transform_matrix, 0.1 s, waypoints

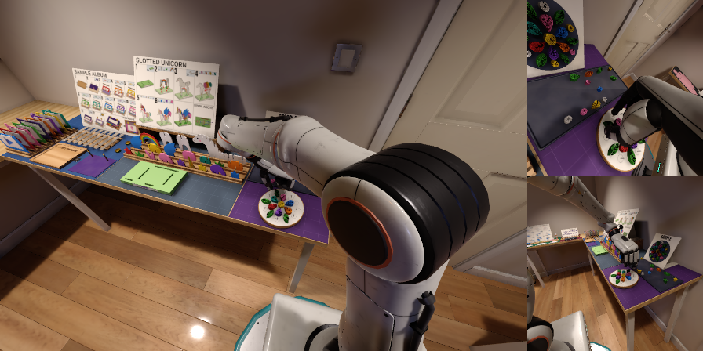R 502 248 63, 1 1 -100, 40 -92 0, 16, tips 21 40 177, 22 92 178, 9 63 105, -14 57 93, -30 56 85. Camera 19 178 611, 68 17 -71, 25 -97 0
matrix: 0.916 0.402 0.007 0.502 0.401 -0.916 0.007 0.248 0.009 -0.004 -1.000 0.063; gripper: 0.016; thumb: 0.021 0.040 0.177; index: 0.022 0.092 0.178; middle: 0.009 0.063 0.105; ring: -0.014 0.057 0.093; little: -0.030 0.056 0.085

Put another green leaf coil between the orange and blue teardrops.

matrix: 0.917 0.398 0.006 0.517 0.398 -0.917 0.006 0.231 0.008 -0.003 -1.000 0.063; gripper: 0.026; thumb: 0.021 0.033 0.177; index: 0.021 0.099 0.178; middle: 0.009 0.062 0.105; ring: -0.014 0.058 0.093
